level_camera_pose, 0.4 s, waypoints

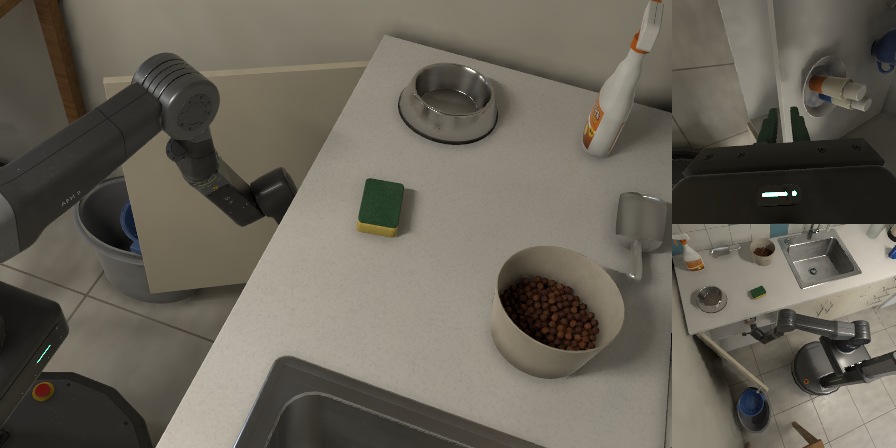R 65 1216 901, 49 86 -18, 80 -52 -29, 18. Camera 1804, 5 76 64, 100 -7 0
R516804475549586482580448471018

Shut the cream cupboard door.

R487781486549585483584448486018
